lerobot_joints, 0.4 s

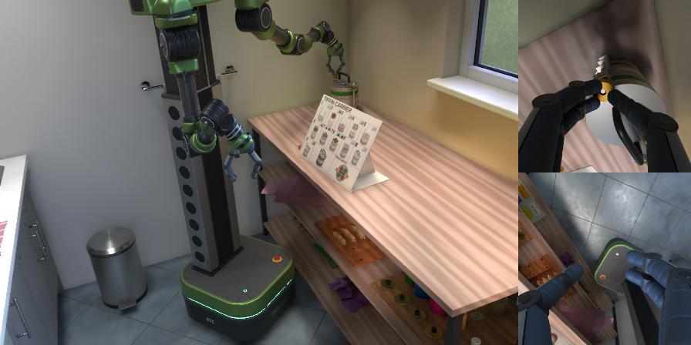R joints 31 -3 135 37 -108 135, 395 -335 1012, -1 -1 -100, -83 -56 1, 48, tips 0 -33 146, 12 32 146, -12 32 147. L joints 95 54 41 37 -80 112, 85 922 990, 0 -1 -100, 88 47 -1, 6, tips 0 12 145, 12 -11 147, -12 -12 147. Torso joints 669. Base. Camera 1337 -1455 1762, -55 70 -45, 81 57 -9
{"right_j1.pos": 31.1, "right_j2.pos": -2.7, "right_j3.pos": 134.6, "right_j4.pos": 37.4, "right_j5.pos": -108.3, "right_j6.pos": 134.7, "right_grip.pos": 38, "right_thumb_x.pos": 0.0, "right_thumb_y.pos": -33.3, "right_thumb_z.pos": 145.5, "right_index_x.pos": 11.5, "right_index_y.pos": 32.1, "right_index_z.pos": 146.5, "right_middle_x.pos": -11.5, "right_middle_y.pos": 31.9, "right_middle_z.pos": 146.8, "left_j1.pos": 94.9, "left_j2.pos": 54.3, "left_j3.pos": 41.1, "left_j4.pos": 36.7, "left_j5.pos": -80.3, "left_j6.pos": 111.6, "left_grip.pos": 5, "left_thumb_x.pos": 0.0, "left_thumb_y.pos": 11.9, "left_thumb_z.pos": 145.5, "left_index_x.pos": 11.5, "left_index_y.pos": -11.3, "left_index_z.pos": 146.7, "left_middle_x.pos": -11.5, "left_middle_y.pos": -11.8, "left_middle_z.pos": 146.9, "t1.pos": 668.9, "forward.pos": 0.0, "left.pos": 0.0, "turn_left.pos": 0.0}

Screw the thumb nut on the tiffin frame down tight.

{"right_j1.pos": 31.1, "right_j2.pos": -2.7, "right_j3.pos": 134.5, "right_j4.pos": 37.4, "right_j5.pos": -108.3, "right_j6.pos": 134.7, "right_grip.pos": 39, "right_thumb_x.pos": 0.0, "right_thumb_y.pos": -33.5, "right_thumb_z.pos": 145.6, "right_index_x.pos": 11.5, "right_index_y.pos": 32.3, "right_index_z.pos": 146.5, "right_middle_x.pos": -11.5, "right_middle_y.pos": 32.0, "right_middle_z.pos": 146.8, "left_j1.pos": 91.1, "left_j2.pos": 44.5, "left_j3.pos": 59.6, "left_j4.pos": 10.1, "left_j5.pos": -65.6, "left_j6.pos": 164.9, "left_grip.pos": 5, "left_thumb_x.pos": 0.0, "left_thumb_y.pos": 12.1, "left_thumb_z.pos": 144.7, "left_index_x.pos": 11.5, "left_index_y.pos": -11.3, "left_index_z.pos": 145.7, "left_middle_x.pos": -11.5, "left_middle_y.pos": -11.1, "left_middle_z.pos": 146.4, "t1.pos": 669.3, "forward.pos": 0.0, "left.pos": -0.1, "turn_left.pos": 0.0}
